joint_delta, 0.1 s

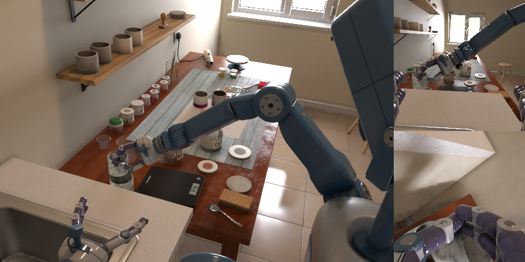R joints 139 11 88 110 -19 -95, 780 -227 150, 83 28 -48, 56 -43 71, 0, tips 0 -4 145, 12 4 144, -12 6 146. L joints 136 12 81 79 -91 -37, 613 74 268, 2 -100 0, -100 -2 -1, 126, tips 0 75 145, 12 -74 147, -12 -74 147. Torso joints 525. Camera 293 522 832, 24 -81 -53, -95 -32 5

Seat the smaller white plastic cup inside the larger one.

R501490537619486374500t500510495i500495497m500489495
